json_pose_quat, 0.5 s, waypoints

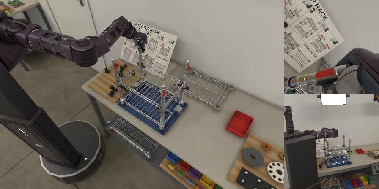R 342 -600 322, -11 -23 -97, 89 -46 1, 3, tips 11 28 104, 13 50 106, 4 37 57, -8 36 48, -18 34 44. Base. Camera -474 -854 934, 61 21 -76, 25 -97 -6
{"arm": {"position": [0.342, -0.600, 0.322], "rotation": [0.073, 0.848, 0.514, -0.106], "gripper": 0.003, "thumb": [0.011, 0.028, 0.104], "index": [0.013, 0.050, 0.106], "middle": [0.004, 0.037, 0.057], "ring": [-0.008, 0.036, 0.048], "little": [-0.018, 0.034, 0.044]}, "base": [0.000, 0.000, 0.000]}

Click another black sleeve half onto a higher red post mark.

{"arm": {"position": [0.338, -0.612, 0.322], "rotation": [0.074, 0.845, 0.518, -0.115], "gripper": 0.000, "thumb": [0.013, 0.034, 0.103], "index": [0.014, 0.042, 0.104], "middle": [0.005, 0.037, 0.056], "ring": [-0.008, 0.035, 0.050], "little": [-0.018, 0.035, 0.044]}, "base": [0.000, 0.000, 0.002]}
